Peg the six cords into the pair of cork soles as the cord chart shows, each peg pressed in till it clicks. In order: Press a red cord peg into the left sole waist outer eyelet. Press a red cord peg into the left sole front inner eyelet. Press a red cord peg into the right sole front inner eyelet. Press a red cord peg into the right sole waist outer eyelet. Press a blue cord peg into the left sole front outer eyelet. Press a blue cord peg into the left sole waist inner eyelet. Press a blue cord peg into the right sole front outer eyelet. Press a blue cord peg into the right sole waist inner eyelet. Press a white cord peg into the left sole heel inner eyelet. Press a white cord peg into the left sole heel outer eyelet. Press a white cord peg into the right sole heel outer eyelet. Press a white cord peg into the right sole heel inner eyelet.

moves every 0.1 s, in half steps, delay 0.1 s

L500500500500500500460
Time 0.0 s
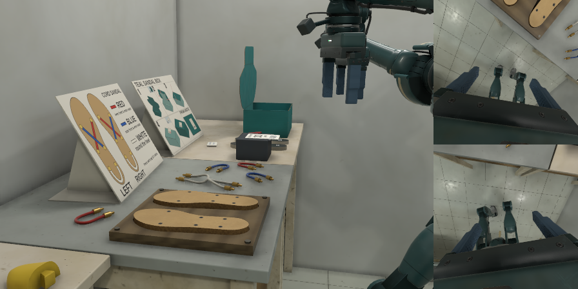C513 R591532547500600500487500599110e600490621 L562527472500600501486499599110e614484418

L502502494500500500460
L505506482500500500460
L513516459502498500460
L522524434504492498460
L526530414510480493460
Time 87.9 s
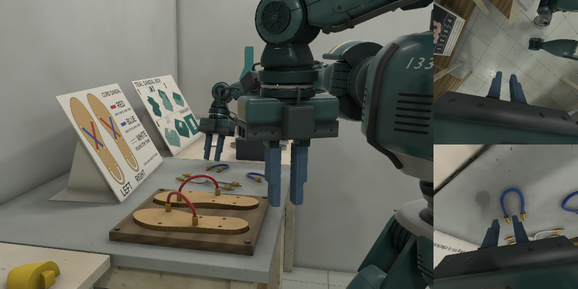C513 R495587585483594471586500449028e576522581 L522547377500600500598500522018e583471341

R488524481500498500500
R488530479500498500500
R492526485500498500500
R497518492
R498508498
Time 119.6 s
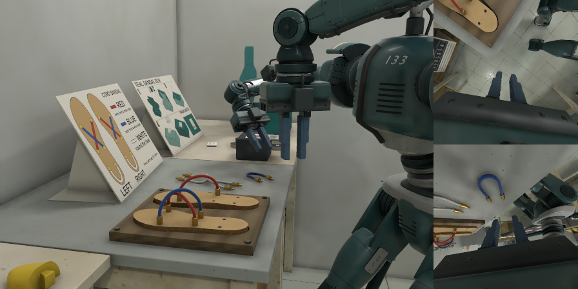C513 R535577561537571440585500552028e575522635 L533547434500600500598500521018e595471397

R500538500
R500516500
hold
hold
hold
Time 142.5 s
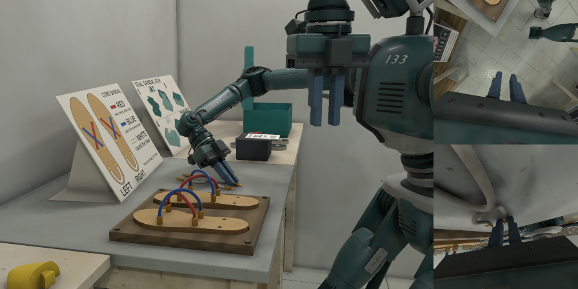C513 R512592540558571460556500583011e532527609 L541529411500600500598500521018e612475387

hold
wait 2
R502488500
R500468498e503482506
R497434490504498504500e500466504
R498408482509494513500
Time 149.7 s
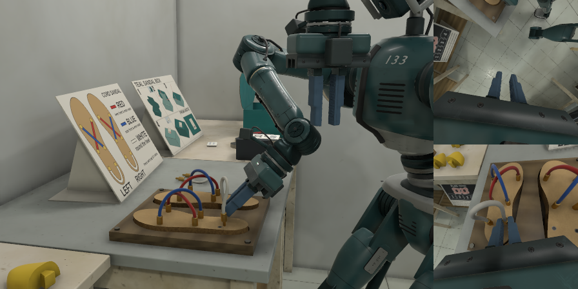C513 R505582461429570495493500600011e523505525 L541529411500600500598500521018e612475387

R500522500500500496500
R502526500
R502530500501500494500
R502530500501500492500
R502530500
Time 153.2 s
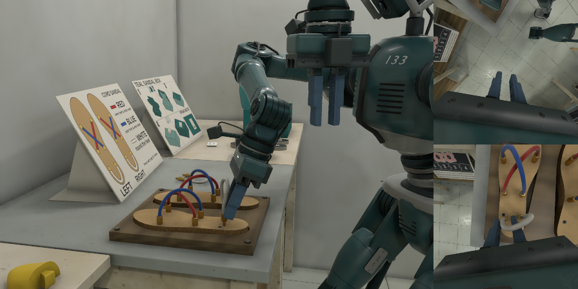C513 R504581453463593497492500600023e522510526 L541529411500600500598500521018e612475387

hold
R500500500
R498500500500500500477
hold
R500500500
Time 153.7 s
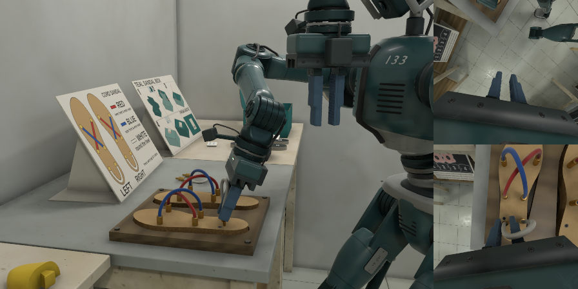C513 R503581452463593497492500600012e522510526 L541529411500600500598500521018e612475387

hold
hold
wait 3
R500492500500504502500
R498486500500508504500
R494482495499516506500
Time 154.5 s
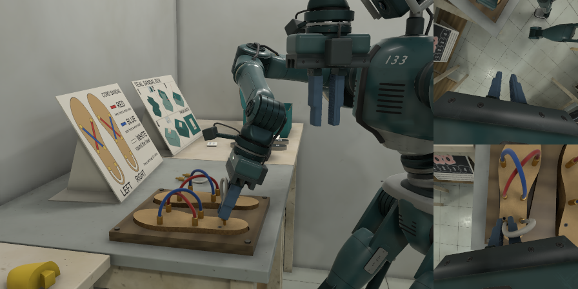C513 R503580452462592498495500600011e522509526 L541529411500600500598500521018e612475387

R488484495501522506500
R488492495501518506500
R490502497500512504500
R496504498500506502500
hold
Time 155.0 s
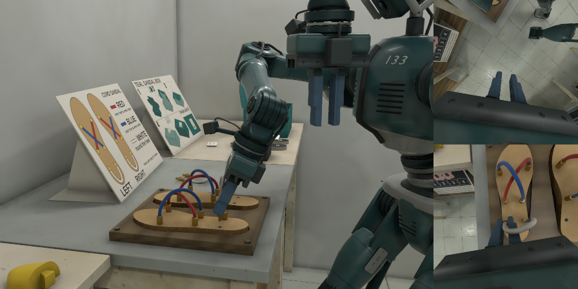C513 R501579451458591504508500600011e524509522 L541529411500600500598500521018e612475387

hold
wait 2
R500504502500500502500
R502508500500500504500
R502510500
R502510500
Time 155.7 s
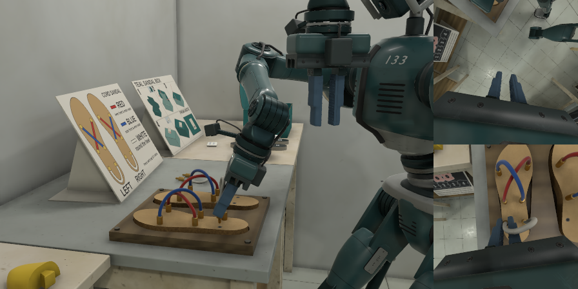C513 R501580451456590504509500600011e525509521 L541529411500600500598500521018e612475387

R500510500
R500512500
R500512500
R500510500
hold
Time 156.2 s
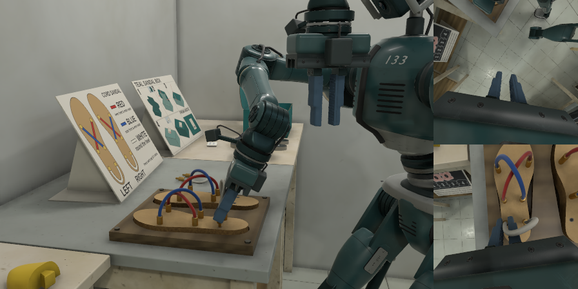C513 R501582451456590504509500600011e525511521 L541529411500600500598500521018e612475387

R500506500
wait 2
R500512500
R502518500
R502522500500498498500
R502526500500498496500
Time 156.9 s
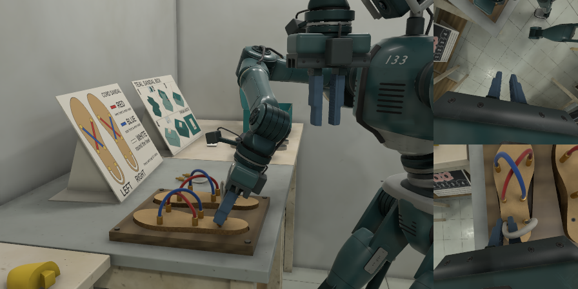C513 R501583451456590503508500600011e525511521 L541529411500600500598500521018e612475387

R502532500501500494500
R502532500501500494500
R502528500
R502526500
hold
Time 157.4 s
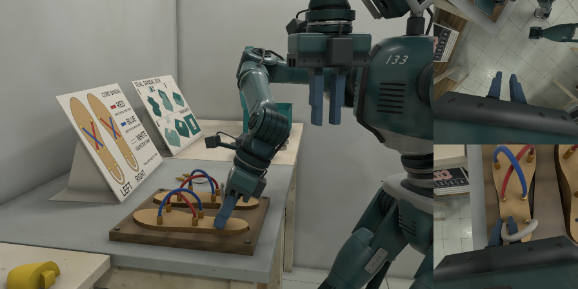C513 R501585451457590503508500600011e525513521 L541529411500600500598500521018e612475387

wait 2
R502518500
R502510500
R502506500
R502502500500500496510
R502500500500500496507
hold
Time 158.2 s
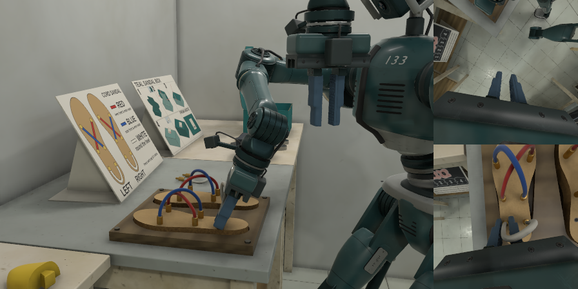C513 R502585451458591504508500600018e524513521 L541529411500600500598500521018e612476387

hold
hold
R508496499
R516488498
R532474497500502500500
R544462500500508498500
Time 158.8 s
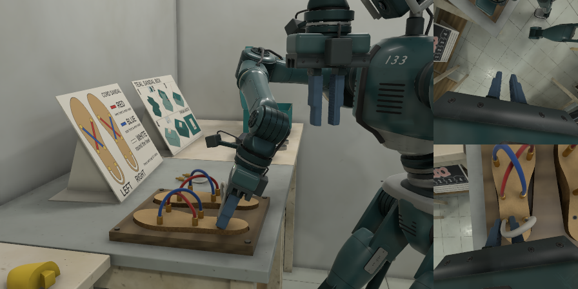C513 R504584451459591504508500600018e525511521 L541529411500600500598500521018e612475387

R546448507499524492500
R537436514497540486510
R520430524494554483500
R505428535492562481500
R491434545490566481500e488468539
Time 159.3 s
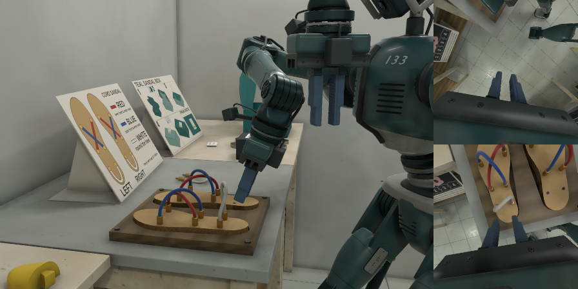C513 R513568455471595512540501592028e524503524 L541529410500600500598500521018e612475387

R483444553488566481500e483472553
R478456562486566482500e475486570
R477468570483566484500e472496584
R474480576481566488500e474498598
R474488578481566490500
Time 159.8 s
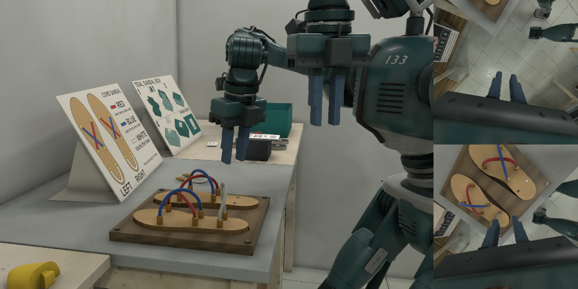C513 R508556471494599509585500553028e518499543 L541529411500600500598500521018e612475387

R474494578481566492500
R474498578478566496500
R474500578478566498500
R476500576478566500500
R474500576480566504500
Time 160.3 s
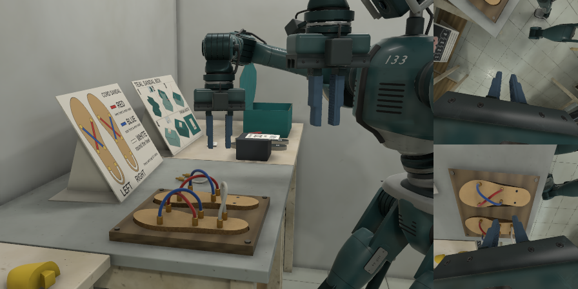C513 R501554491499599490600500495028e517501573 L541529411500600500598500521018e612475387

R474500578479566506500
R474500578479566508500
R474500578481566510500e541504591
R474500578482566514500e546500583
R474502576484566517500e545510575
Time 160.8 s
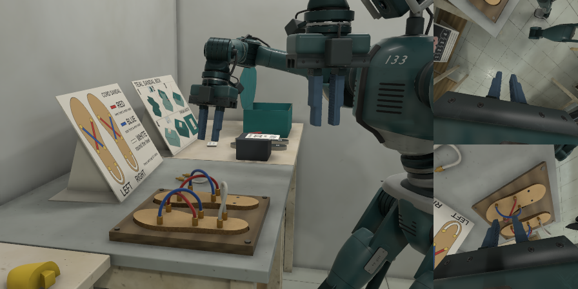C513 R493554511482595476579500439028e527503599 L541529411500600500598500521018e612475387

R474504578486566517500e544514567
R474508578488566519500
R474514576492566521500
R474524574494568521500
R477538568496566522500
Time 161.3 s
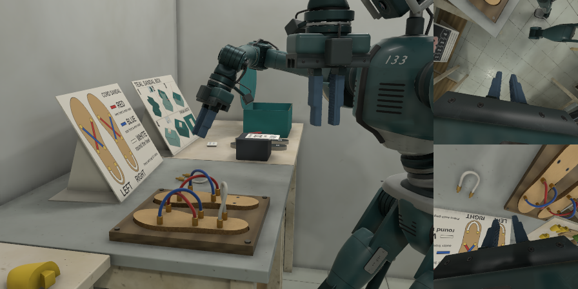C513 R486557532453587485531501405028e536508612 L541529411500600500598500521018e612475387

R480550560498566522500
R483560551502566522500
R486566541504566522500e460518458
R489570533506558521500
R491570527504548519500
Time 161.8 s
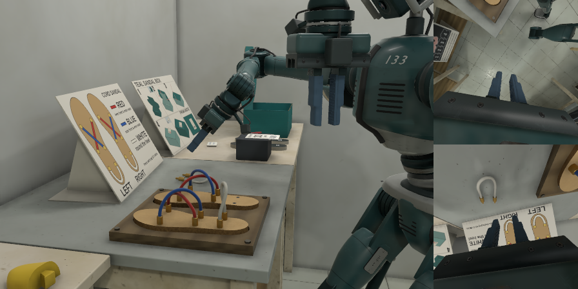C513 R482571545437576518473501404028e530513606 L541529411500600500598500521018e612475387

R494564521503532510500
R497550514502516504500
R497534506
R500522502
R500510500
